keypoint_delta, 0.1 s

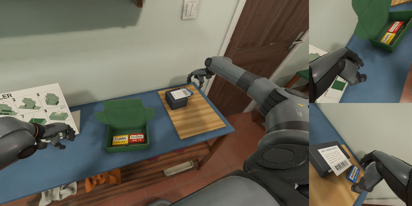R 264 531 669, -2 100 3, -64 -3 77, 69, tips 17 4 124, 27 89 125, 6 89 125, -13 40 67. L -390 530 261, -4 99 -14, -23 -14 -96, 26, tips 17 -25 124, 25 -68 125, 6 -68 125, -15 -69 121. Base. Camera 1447, 0 73 69, 100 0 0

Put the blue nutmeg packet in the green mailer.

R499502504503501495497501502t500500500i500500500m500500500r500500500 L499502503499499496501501504t500500500i500500500m500500500r500500500 B528500500
